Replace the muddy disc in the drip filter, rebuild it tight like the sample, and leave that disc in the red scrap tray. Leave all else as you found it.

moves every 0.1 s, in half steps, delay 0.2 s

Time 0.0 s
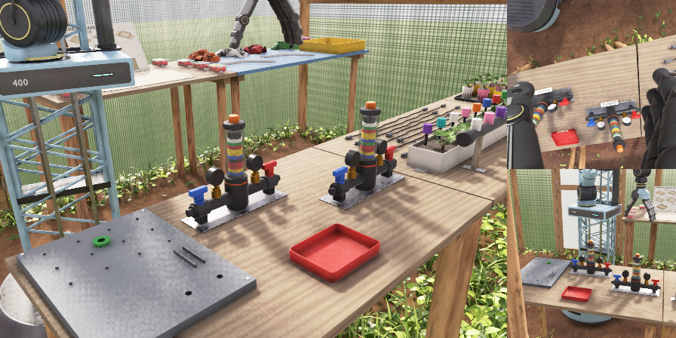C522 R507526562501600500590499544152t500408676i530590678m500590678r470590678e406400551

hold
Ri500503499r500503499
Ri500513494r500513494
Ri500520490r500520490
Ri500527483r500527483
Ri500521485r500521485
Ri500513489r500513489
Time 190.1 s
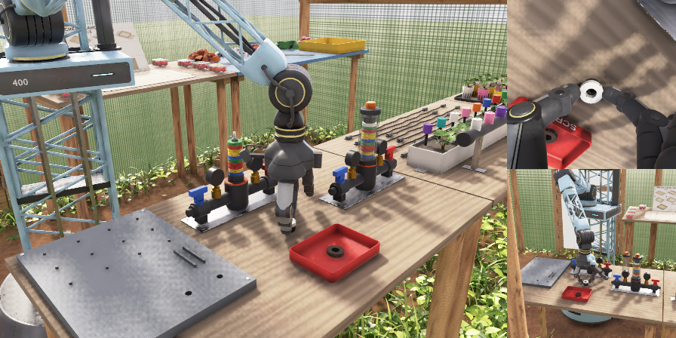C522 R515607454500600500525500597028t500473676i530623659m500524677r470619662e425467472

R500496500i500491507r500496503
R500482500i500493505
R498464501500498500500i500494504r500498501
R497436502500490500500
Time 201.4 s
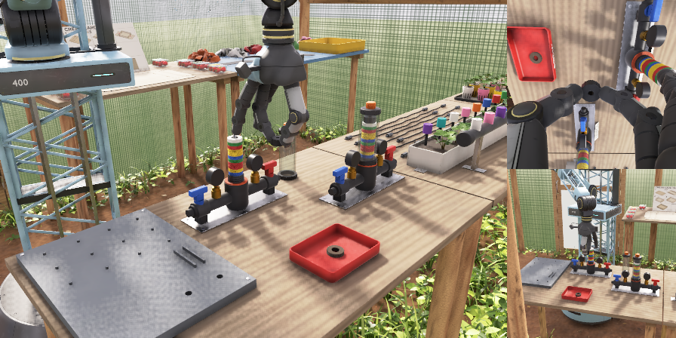C522 R508561462500600499431500573021t500476675i530595676m500520678r470595676e405444472

R429496570501440502500
R435500564502448503500
R450500547503464501500
R467500534503480501500
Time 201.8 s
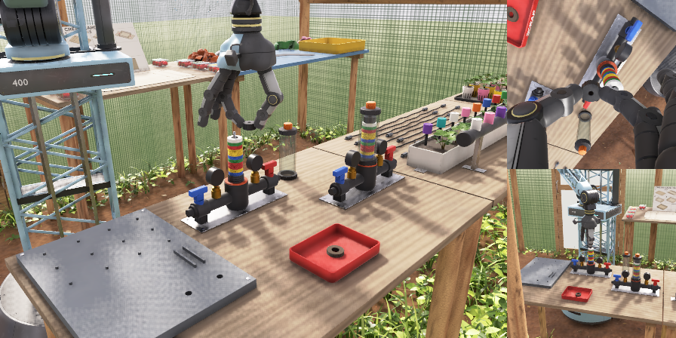C522 R493558476500600499406501533021t500476675i530595676m500520678r470595675e392434472

R482500517501492502500
R496502505501498502500
hold
hold
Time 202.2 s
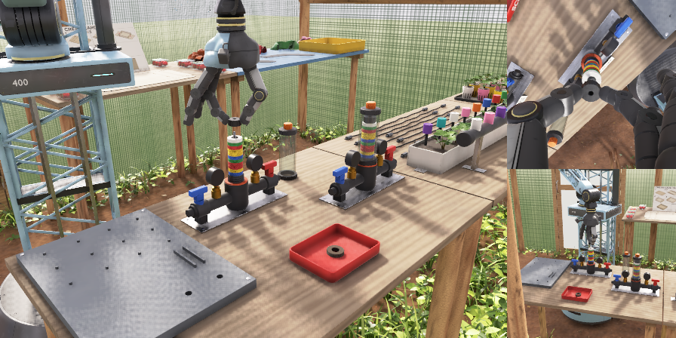C522 R487558482500600499402500519021t500476675i530595676m500520678r470595675e387431473

hold
R499502498e497506492
R498506497
R499510498
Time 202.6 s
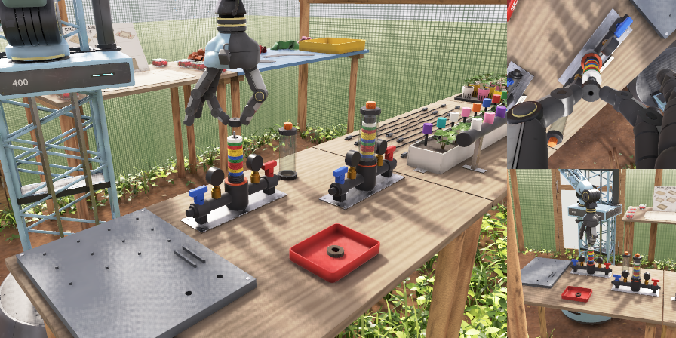C522 R487558482500600500402500519021t500476675i530595676m500520678r470595675e387431472

R498510501
R498508501
R500508500
R500510500
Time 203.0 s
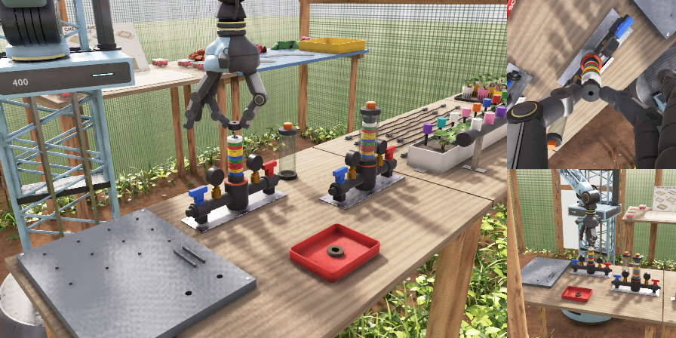C522 R487560482500600500402500519021t500476675i530595676m500520678r470595675e387433471

R500510500
R500508500
R500508500
R500512500
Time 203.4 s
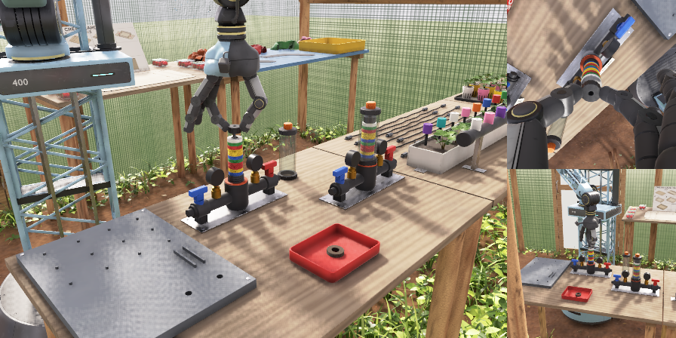C522 R487562482500600500402500519021t500476675i530595676m500520677r470595675e388434471

R500498500
hold
hold
hold
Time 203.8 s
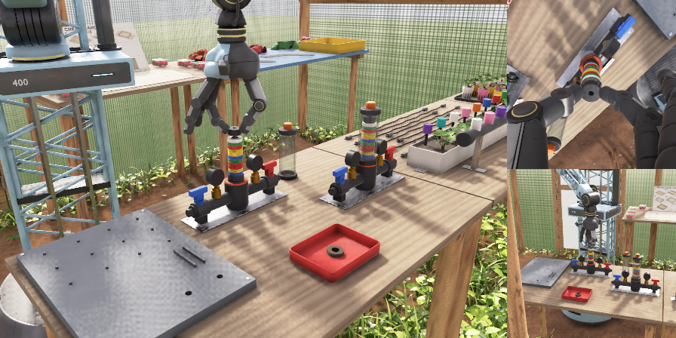C522 R487562482500600500402500519021t500476675i530595676m500521678r470595675e388434470

hold
R500500500
hold
R500504500
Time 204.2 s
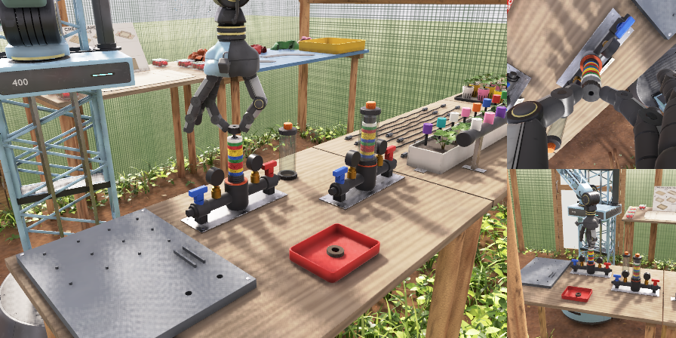C522 R487562482500600500402500519021t500476675i530595676m500521678r470595675e388434471

R500508500
R500510500
R500510500
R500508500
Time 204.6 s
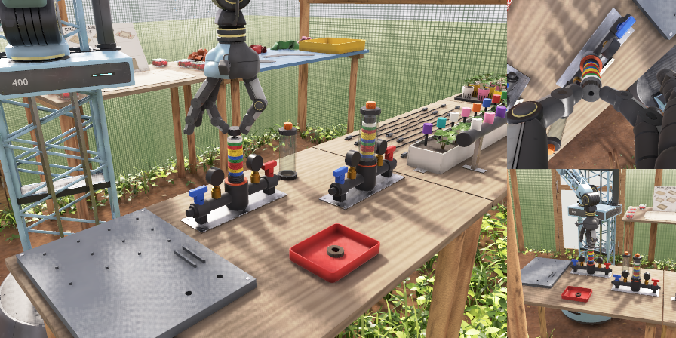C522 R487563482500600500402500519021t500476675i530595676m500521678r470595675e388434470

R500500500
hold
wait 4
R502500499500526500500
R502500499500554500500
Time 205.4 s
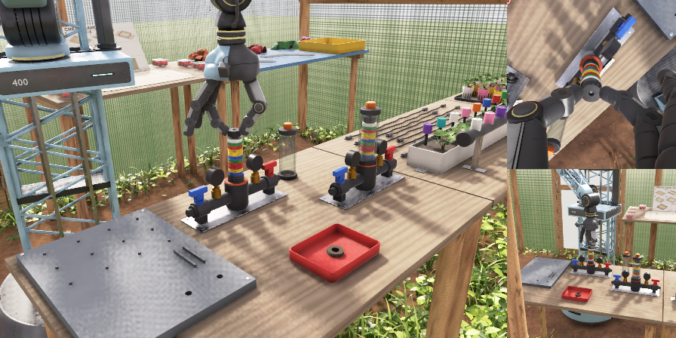C522 R486564482500600500402500519021t500477675i530595676m500521678r470595675e388434470

R500500500499574498500
R500500500499588498500
R502500499500592500500
R502500499500592500500
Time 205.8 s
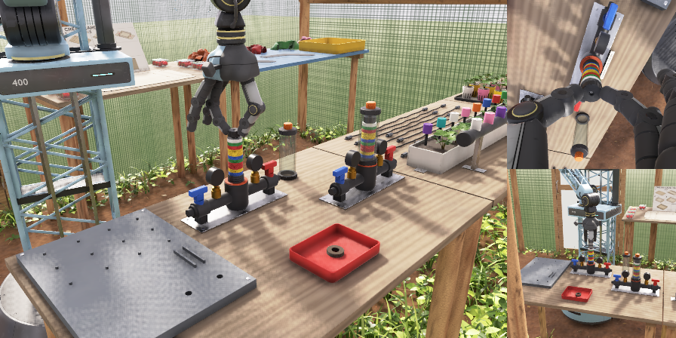C522 R486564482500600500419500559021t500477675i530595676m500521678r470595675e390431474

R500500500500592500500
R500500500498594501500
R502500499498594501500
R502500499499594498500
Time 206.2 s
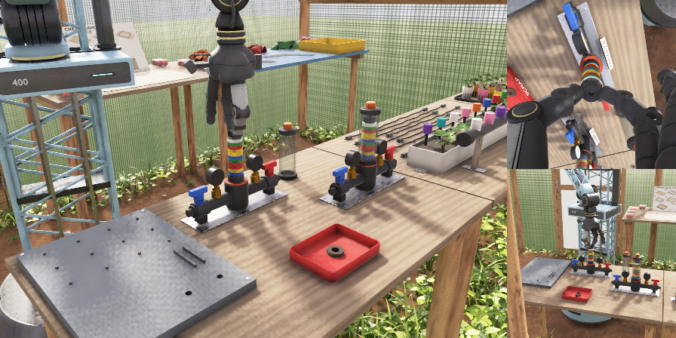C522 R486564482500600500477500597021t500477675i530595676m500521678r470595675e395424483

R500500500499596498500
R500500500498598501500
R502500499498598501500
R502500499500596500500
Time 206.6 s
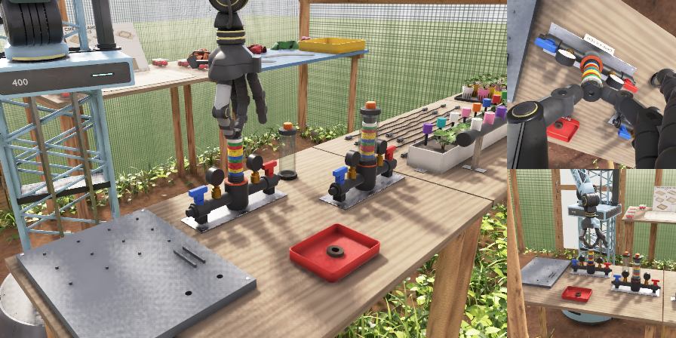C522 R486564482500600500548500588021t500477675i530595676m500521678r470595675e400419493

R500500500499596498500
R500500500497596499500
R500500500498596501500
R500500500500596500500
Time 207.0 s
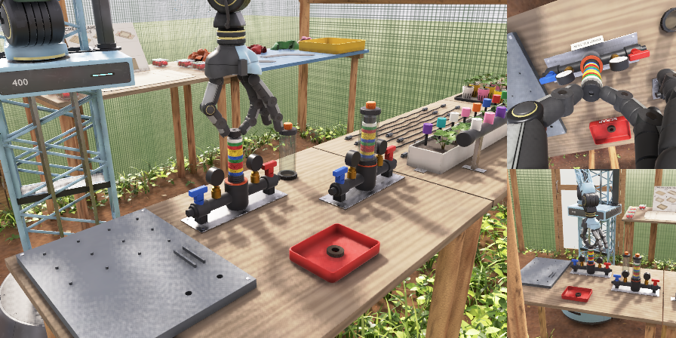C522 R487564482500600500595500532021t500476675i530595676m500521678r470595675e405415502

R499500498500596500500e518494531
R500500500500598500500
R500500500500598500500
R500500500497596499500
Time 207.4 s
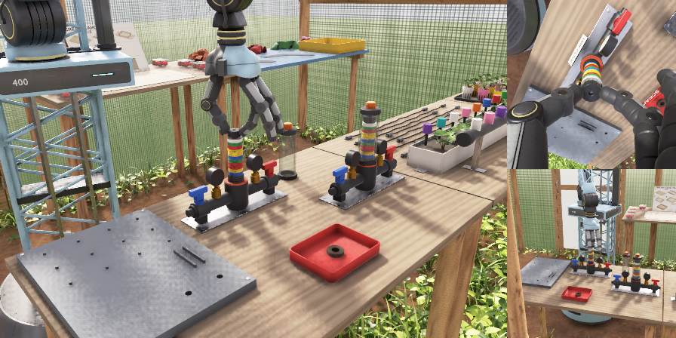C522 R487564482500600500592500460021t500476675i530595676m500521678r470595675e409414510

R500500500498594501500
R500500500500596500500
R500500500500596500500
R500500500498596501500
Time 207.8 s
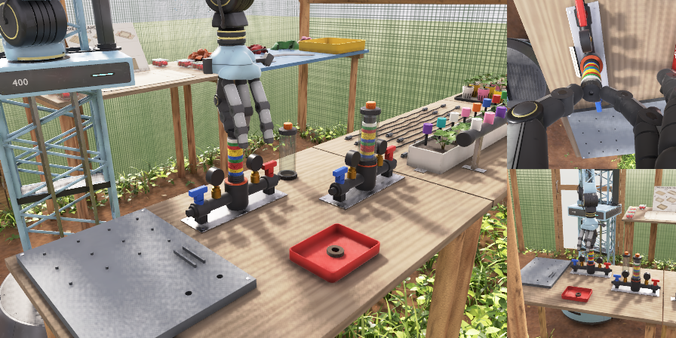C522 R487564482500600500549500413021t500476675i530595676m500521678r470595675e414413518

R500500500498596501500
R500500500497598499500
R500500500497598499500
R500500500500596500500
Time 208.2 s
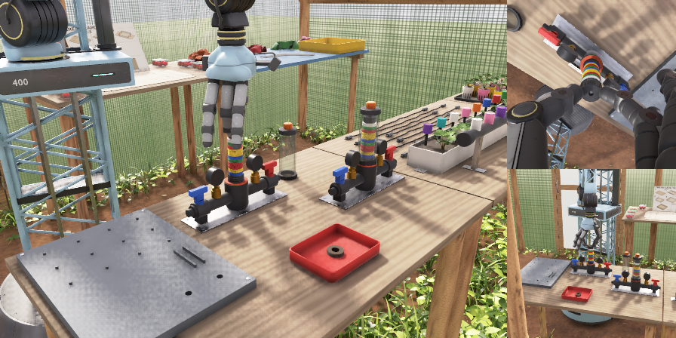C522 R487564482500600500468500405021t500476675i530595676m500521678r470595675e419413526

R500500500500596500500
R500500500498596501500
R501500502498596501500
R503500501499596498500
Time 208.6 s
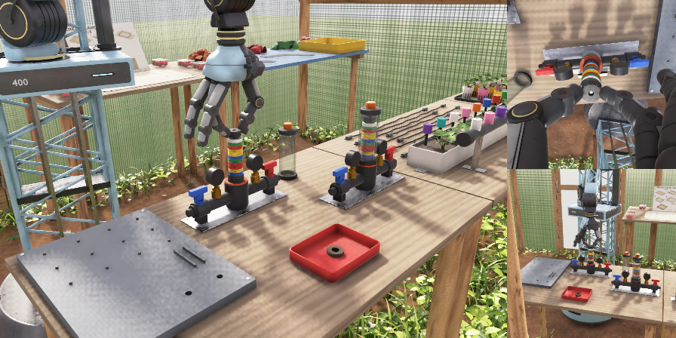C522 R486564482500600500412500452021t500476675i530595676m500521678r470595675e424414534

R502500499499596498500
R502500499500594500500
R503500501500580500500
R503500501498562501500t500509497m500484494r500499501
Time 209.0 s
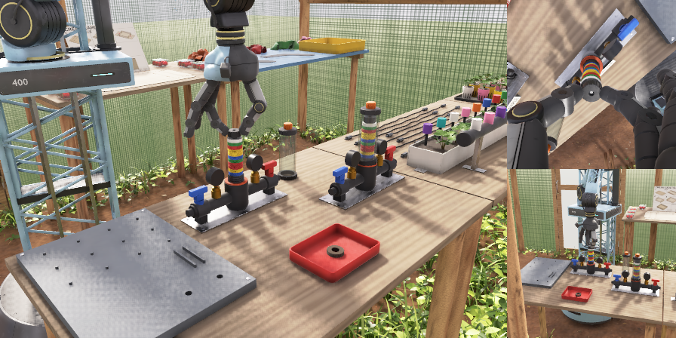C522 R486565482500600500403500523021t500477675i530595676m500521678r470595675e429416543

R502500499500534500500t500502499m500495498r500499500
Rt500499500m500499500r500500499
R500500500m500499500r500501500
Rt500499500m500499500r500501500
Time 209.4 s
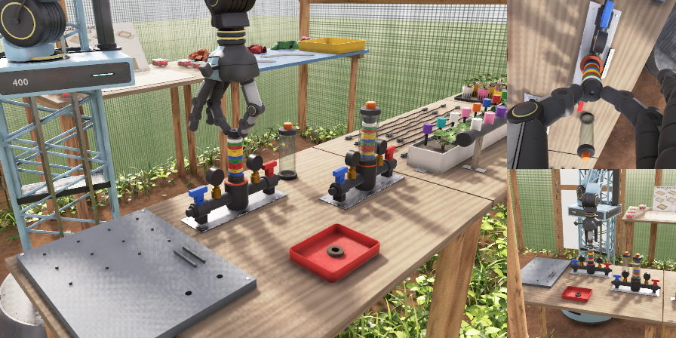C522 R487565482500600500419500558023t500477675i530595676m500523678r470594676e432418549

Rt500498500m500500499
R500500500t500496500i500502499m500503499r500501499
Rt500492500i500512493m500507499r500512494
Ri500517491m500507500r500520489
Rt500496500i500519488m500504500r500517490
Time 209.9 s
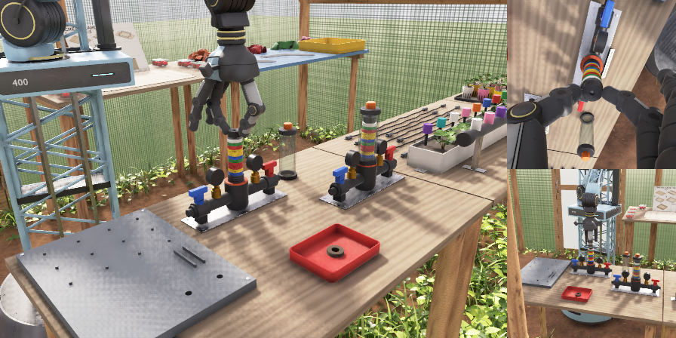C522 R487564482500600500418500558027t500474675i530595676m500525678r470595675e432418548

R500500500500494500500i500516489r500515490
R500500500500472500500i500511491r500511492
R497500499500446500500i500508493r500507494
R497500499500424500500r500504497
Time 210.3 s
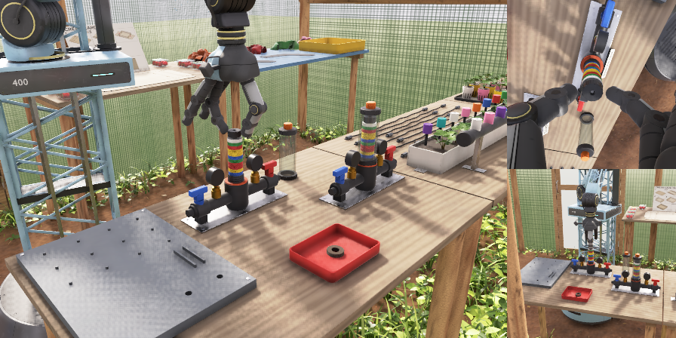C522 R487565482500600500417500556039t500468675i530616664m500530678r470617664e432418548

R500500500500410500500i500503497
R500500500500404500500
R500500500500402500500
R497498499500404500500i500503497r500501499
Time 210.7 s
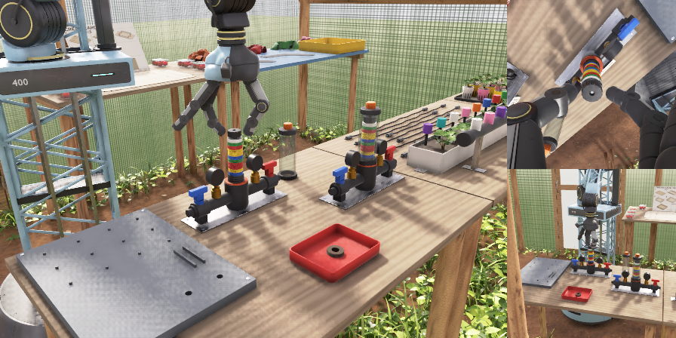C522 R487565482500600500400500505039t500468675i530620661m500530678r470625657e428416542

R500498500502404499500
R500500500503404501500i500503497r500502498
R499502498500404500500i500503497
R498500501500404500500
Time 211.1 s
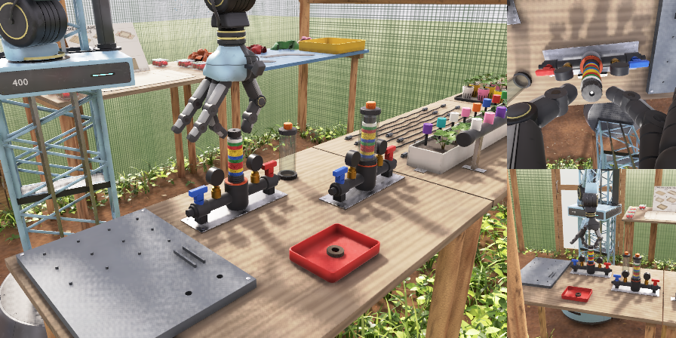C522 R487565482500600500423500436039t500468675i530618663m500530678r470623659e423413534

R498500501500404500500e473496455
R500500500503404501500i500506495
R499500498503404501500
R500500500502404499500
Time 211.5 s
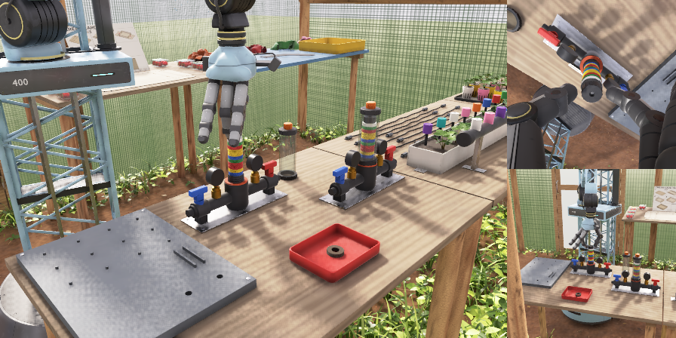C522 R487565482500600499486499401039t500468675i530615665m500530678r470623659e418413525

R498500501502404499500i500505496
R499500498500404500500i500505496
R499500498500404500500i500505496
R498500501501404502500i500504496
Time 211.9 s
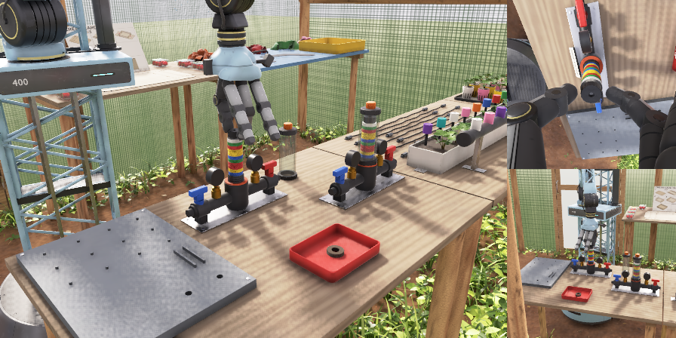C522 R487565482500600500557500418039t500468675i530619662m500530678r470623659e413413516

R498502501501404502500i500502498
R500502500502404499500i500503497
R500500500502404499500
R499500498501404502500
